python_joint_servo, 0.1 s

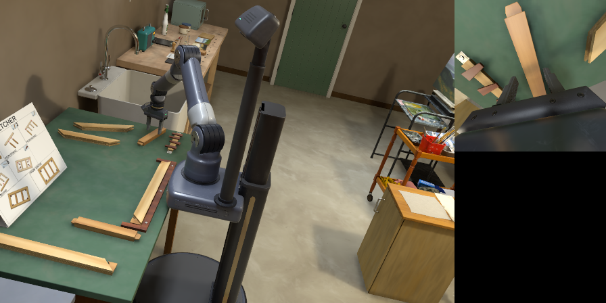R joints 55 54 76 0 50 -127, 359 -421 49, 0 0 -100, 95 -30 0, 56. Torso joints 538. Base. Camera -11 1493 1002, -1 -89 -46, -98 -9 20
arm.servo_j([0.952, 0.941, 1.327, -0.004, 0.872, -2.218])
arm.gripper.move(0.056)
torso.move(0.538)
base.move(0.000, 0.000, 0.000)

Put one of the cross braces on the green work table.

arm.servo_j([0.981, 0.966, 1.269, -0.004, 0.903, -2.247])
